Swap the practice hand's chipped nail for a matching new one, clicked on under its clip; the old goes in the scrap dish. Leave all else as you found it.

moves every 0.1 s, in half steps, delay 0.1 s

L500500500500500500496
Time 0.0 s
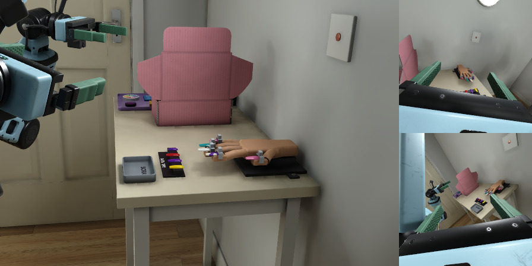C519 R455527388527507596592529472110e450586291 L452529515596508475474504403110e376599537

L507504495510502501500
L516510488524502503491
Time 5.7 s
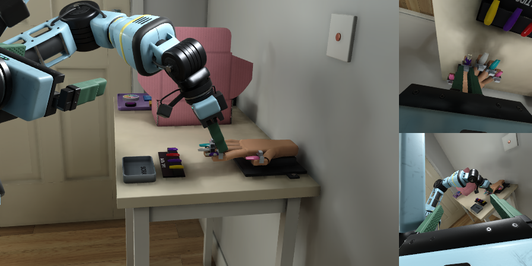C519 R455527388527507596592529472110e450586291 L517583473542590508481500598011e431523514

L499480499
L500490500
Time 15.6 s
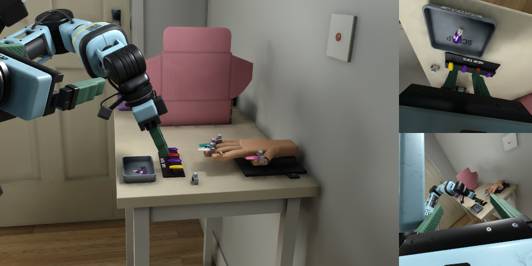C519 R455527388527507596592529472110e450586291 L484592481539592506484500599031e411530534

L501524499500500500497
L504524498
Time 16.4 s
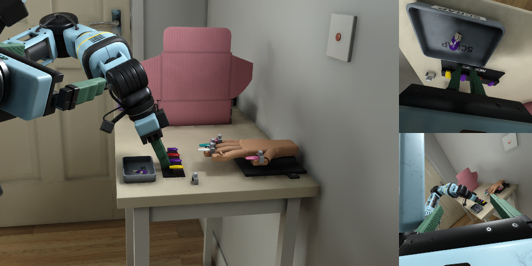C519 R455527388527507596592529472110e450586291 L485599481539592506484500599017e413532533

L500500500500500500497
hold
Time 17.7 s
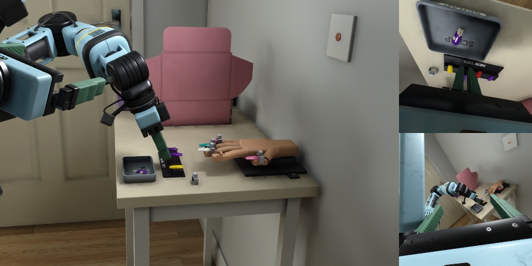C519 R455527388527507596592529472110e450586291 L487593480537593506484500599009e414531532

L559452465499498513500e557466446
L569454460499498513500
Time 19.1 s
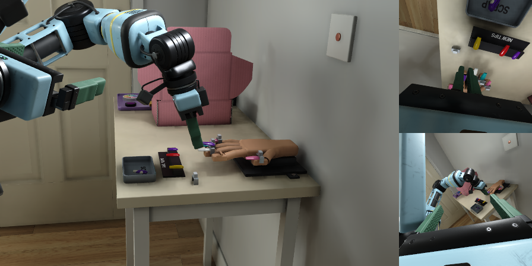C519 R455527388527507596592529472110e450586291 L504585470528596504484500599009e429525517

L510518504500506500500
L509516502500504500500
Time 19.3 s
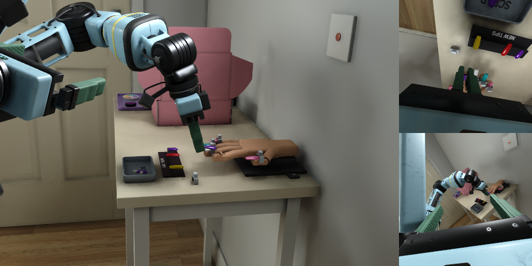C519 R455527388527507596592529472110e450586291 L505587471528596503487500599009e429526517

L507512501
L507508501
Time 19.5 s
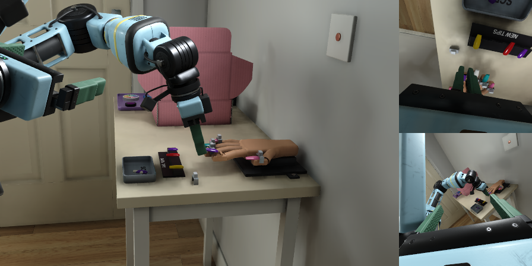C519 R455527388527507596592529472110e450586291 L506588471528596503488500599009e430526517

L507506501500500497500
L504506501502500489500
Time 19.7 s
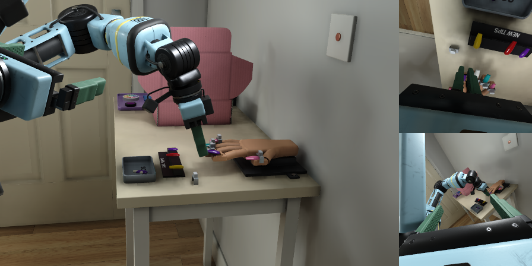C519 R455527388527507596592529472110e450586291 L506589471528596503488500599009e430527517

L501508501503500481500
L501510501505498477500e485506519
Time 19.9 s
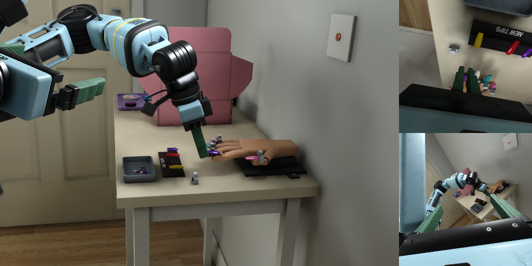C519 R455527388527507596592529472110e450586291 L507590471535594505488500599009e429527518

L503510500505500477500
L501506499502500486500
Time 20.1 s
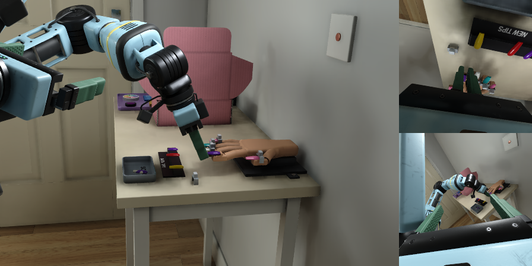C519 R455527388527507596592529473110e450586291 L507591471543590506487499599009e428527520

L501500499500500494500
hold
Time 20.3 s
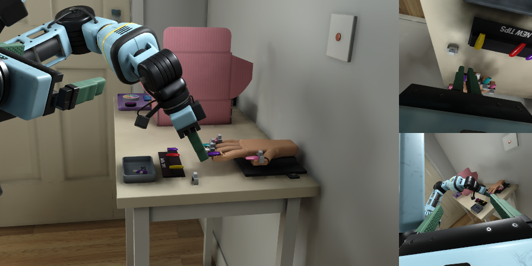C519 R455527388527507596592529472110e450586291 L507591471545589507487499599009e427528521

L500500500
L500500500500500500506
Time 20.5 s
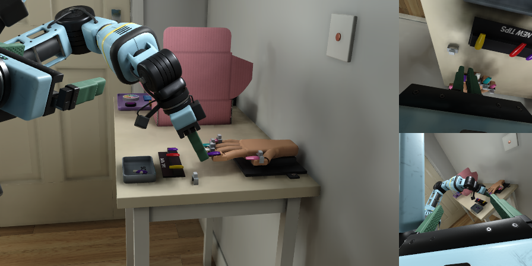C519 R455527388527507596592529472110e450586291 L507591471545589506487499599009e427528521

hold
hold
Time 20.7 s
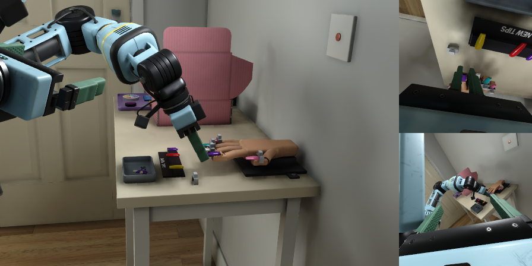C519 R455527388527507596592529472110e450586291 L507591471545589506487499599015e427527521

hold
L500498500
L500484500
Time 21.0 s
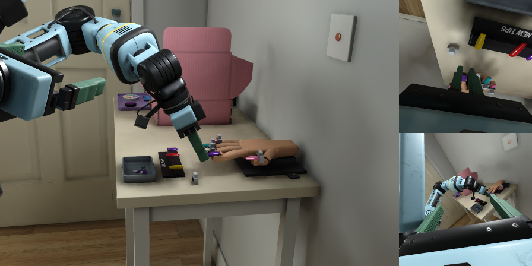C519 R455527388527507596592529472110e450586291 L507591471545589507487499599015e427527521

L504468501500500500493
L521466503500496503500
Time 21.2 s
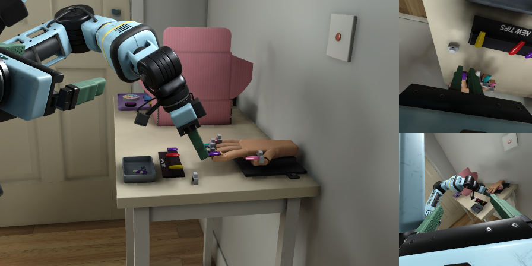C519 R455527388527507596592529472110e450586291 L507587471545589507487499599008e427526521

L536472505499494504492
L538482505497494506500
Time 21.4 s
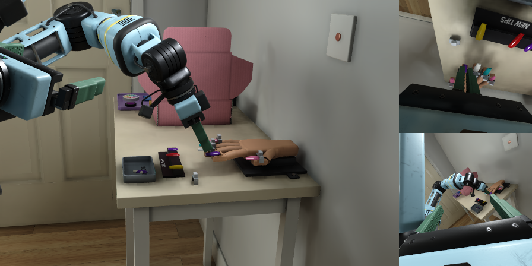C519 R455527388527507596592529472110e450586291 L511584472543590507485499599000e428525518

L533486506497494503500
L519492503499496501500
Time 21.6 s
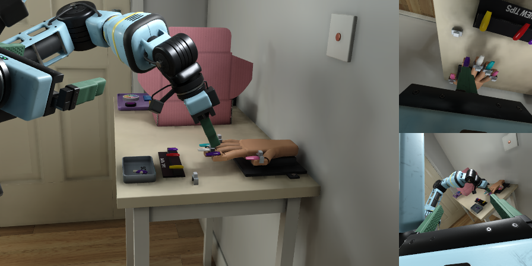C519 R455527388527507596592529472110e450586291 L515583472542591507483500598000e430525516

hold
hold
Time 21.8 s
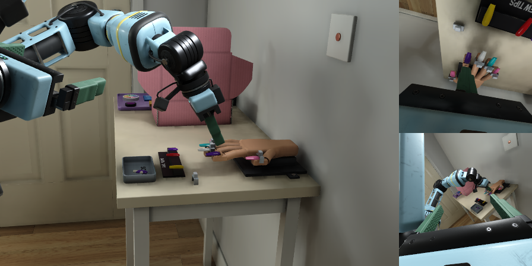C519 R455527388527507596592529472110e450586291 L515582472541591507482500598000e431525515

hold
hold
L500512500
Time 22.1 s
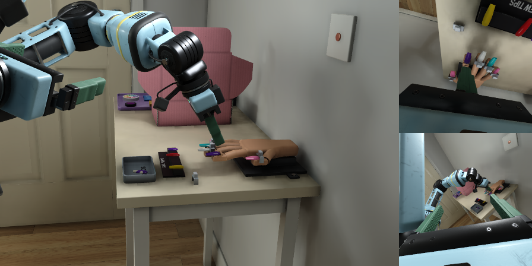C519 R455527388527507596592529472110e450586291 L515582472541591507482500598000e431525515

L500522500
L500524500
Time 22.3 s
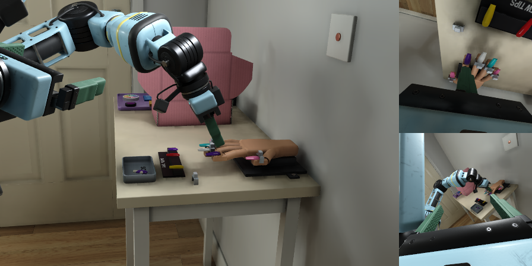C519 R455527388527507596592529472110e450586291 L515585472542591508482500598000e431525515

L500520500
L500520500e504516504
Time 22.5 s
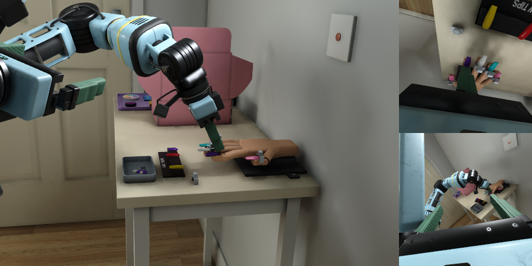C519 R455527388527507596592529472110e450586291 L515587472542591507482500598000e431526515

L500522500
L500530500
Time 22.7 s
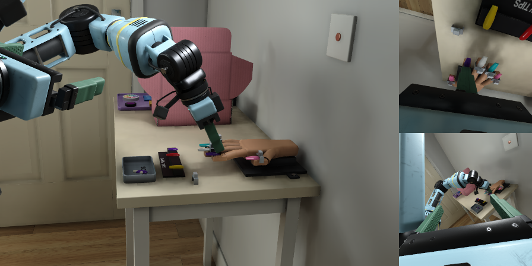C519 R455527388527507596592529472110e450586291 L515587472543590507482500598000e432527516

L500536500
L501538501
